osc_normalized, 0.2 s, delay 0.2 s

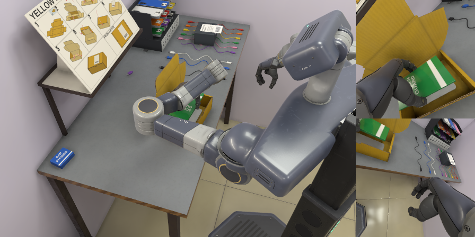R 339 -272 143, -14 0 -99, 99 0 -14, 30, tips 15 24 124, 24 70 125, 6 70 125, -10 40 66, -21 39 60. L 499 26 106, 0 0 -100, -91 -41 0, 81, tips 15 -2 125, 24 -96 125, 7 -98 125, -10 -43 56, -22 -42 51. Base. Camera -202 651 1005, 53 -44 -73, -65 -76 -2

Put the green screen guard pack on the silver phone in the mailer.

[0.000, 0.000, 0.000, 0.000, 0.000, 0.000, 0.37, 0.000, 0.000, 0.000, 0.000, 0.000, 0.000, 0.000, 0.000, 0.000, 0.000, 0.000, 0.000, 0.000, 0.000, 0.000, 0.009, -0.002, -0.139, 0.000, 0.000, 0.000, -0.36, 0.000, 0.000, 0.000, 0.000, 0.000, 0.000, 0.000, 0.000, 0.000, 0.000, 0.000, 0.000, 0.000, 0.000, 0.000, 0.000, 0.000, 0.000]
